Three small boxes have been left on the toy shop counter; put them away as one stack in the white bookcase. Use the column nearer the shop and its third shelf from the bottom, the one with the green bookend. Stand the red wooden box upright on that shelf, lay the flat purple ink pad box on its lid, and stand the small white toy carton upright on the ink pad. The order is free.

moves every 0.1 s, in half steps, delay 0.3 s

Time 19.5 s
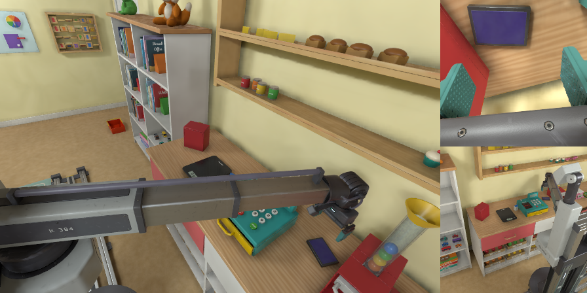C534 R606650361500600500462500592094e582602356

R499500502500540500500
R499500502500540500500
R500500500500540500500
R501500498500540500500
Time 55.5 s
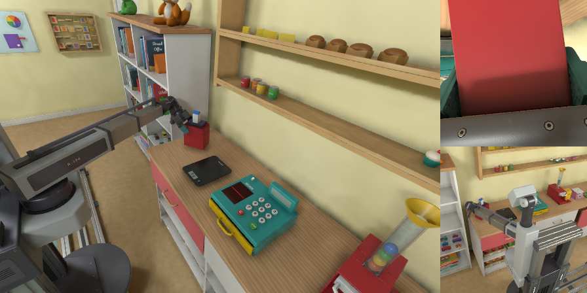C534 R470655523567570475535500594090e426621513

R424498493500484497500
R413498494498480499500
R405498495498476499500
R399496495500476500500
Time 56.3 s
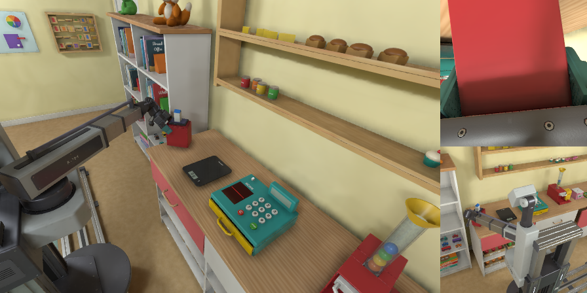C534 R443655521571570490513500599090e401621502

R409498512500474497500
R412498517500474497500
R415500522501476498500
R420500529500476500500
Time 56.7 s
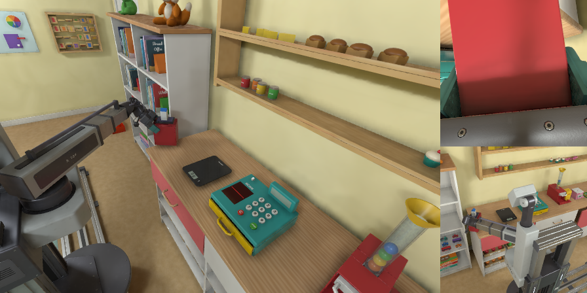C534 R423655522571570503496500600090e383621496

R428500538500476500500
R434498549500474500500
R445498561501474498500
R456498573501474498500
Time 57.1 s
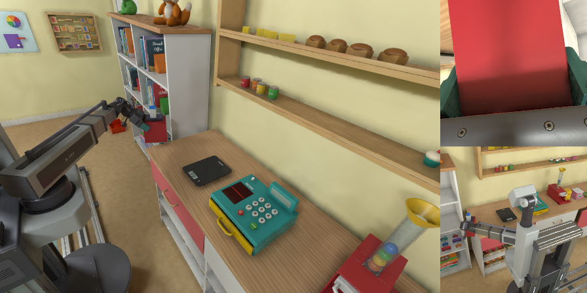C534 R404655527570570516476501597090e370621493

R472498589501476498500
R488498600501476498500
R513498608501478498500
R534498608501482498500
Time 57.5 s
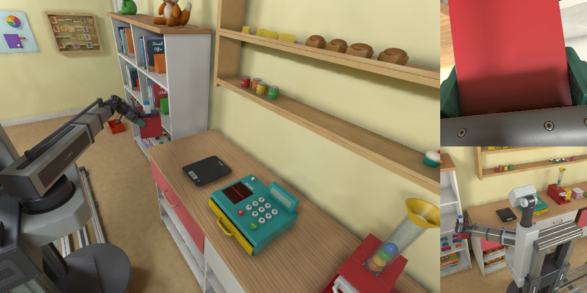C534 R393655539565570529459500591090e362621499

R552498605501488498500
R562498603501490498500
R570498599501492498500
R570496597501494498500
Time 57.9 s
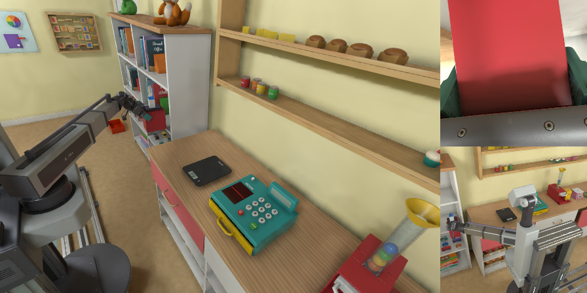C534 R396655560560570537447501585090e365621515

R572496588501494498500
R571496577
R567496563
R561496549
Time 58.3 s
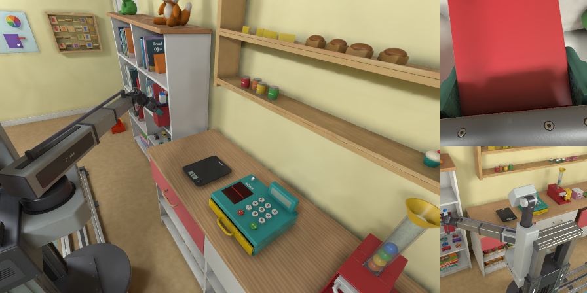C534 R409656580558570541442501582090e377621533

R547496535
R536496523
R519496511
hold
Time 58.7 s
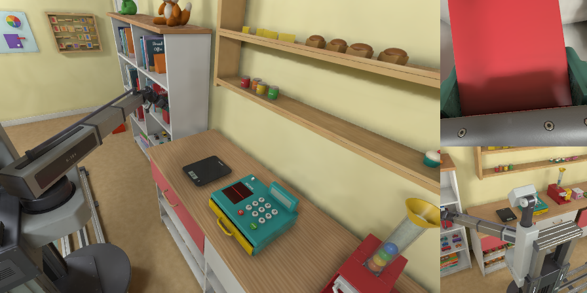C534 R422656592558570541441501581090e389621546

R500496500
hold
hold
R500498500
R500498500503500500500
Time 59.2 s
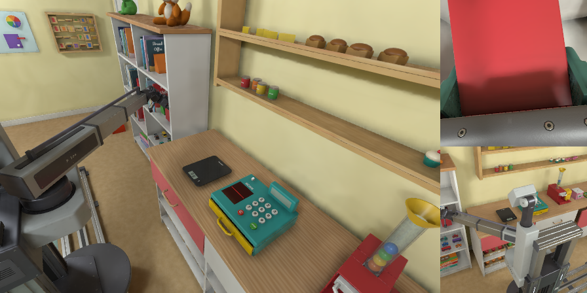C534 R426655594558570541441501581090e393621549

R500500500
R498502499
R498504499
R498502499
R500504500e498508499
R500506500e500510500
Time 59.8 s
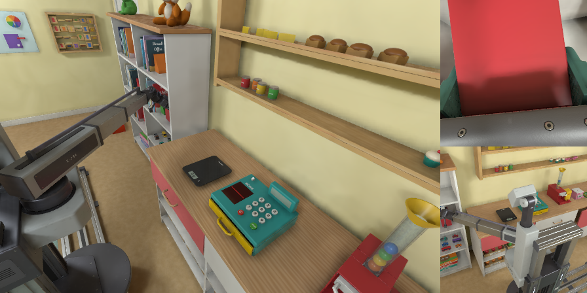C534 R426656594558570542441500581090e393622549

R500508500e500512500
R498506499e498510499
R498506499e498510499
R498508499e500512500
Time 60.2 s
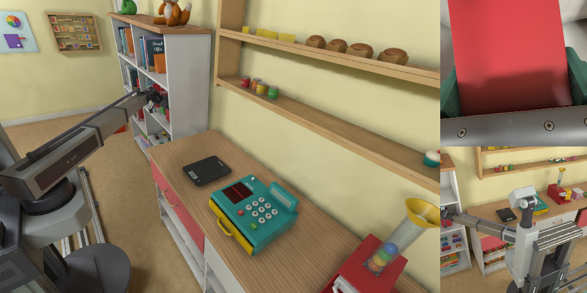C534 R426657594558570542441500581090e393623549

R500508500e500512500
R500508500e500512500
R500508500e500512500
R500508497e500512497
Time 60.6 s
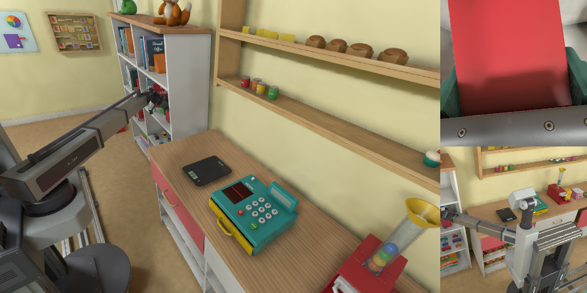C534 R425659594558570542441500581090e393625549

R500496500e498498499
hold
hold
hold
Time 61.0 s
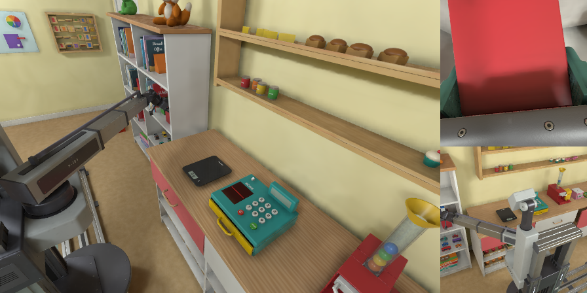C534 R425661594558570542441500581090e393627549

R498498499
R498500499500500500510
hold
R500500500
hold
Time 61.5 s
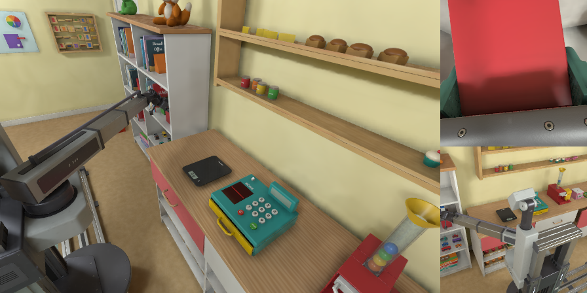C534 R426661594558570542441500581090e393626549

R498500499
R491500492
R479500485
R467500477
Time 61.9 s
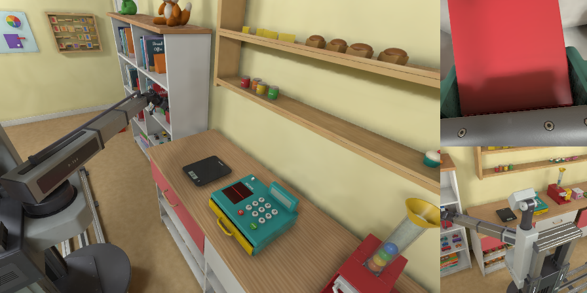C534 R425661594557570542441500581094e393626549

R459500471
R449500462
R438500455
R428500449
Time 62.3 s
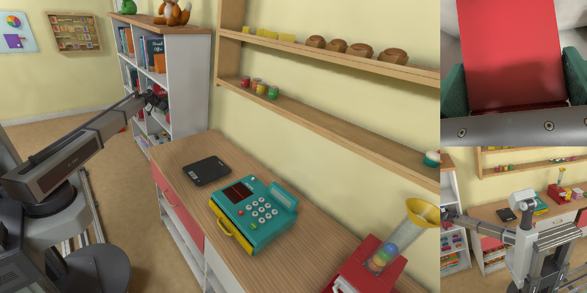C534 R422661591558570542441500581094e390626546

R426502445
R431502449
R440500457
R453502468
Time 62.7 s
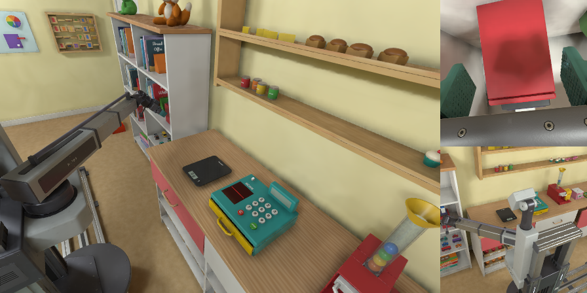C534 R410660583558570542441500581094e379626537

R468502478
R483502489
hold
hold
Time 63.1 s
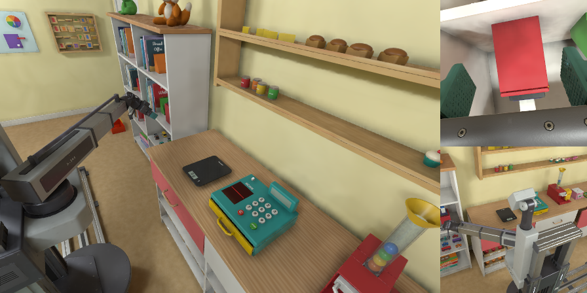C534 R398660574558570542441500581094e368626528

hold
hold
hold
R500500500
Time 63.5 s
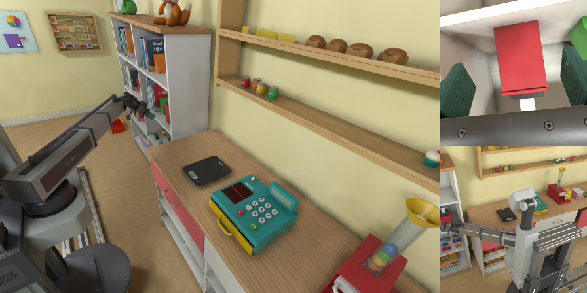C534 R395661572557570542441500581094e366626527

hold
hold
hold
hold
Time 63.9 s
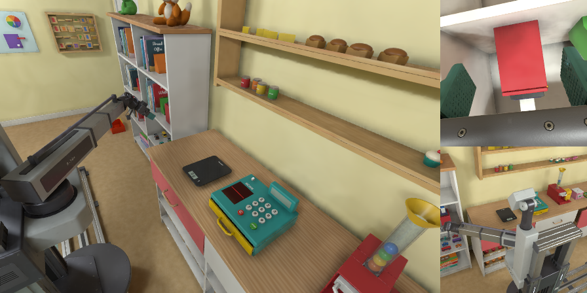C534 R395661572557570542441500581094e366626527

hold
hold
hold
hold
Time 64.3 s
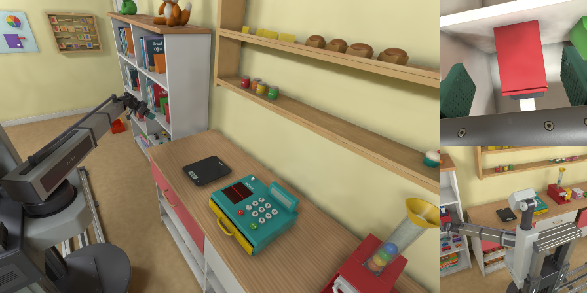C534 R395661572558570542441500581094e366626527

done
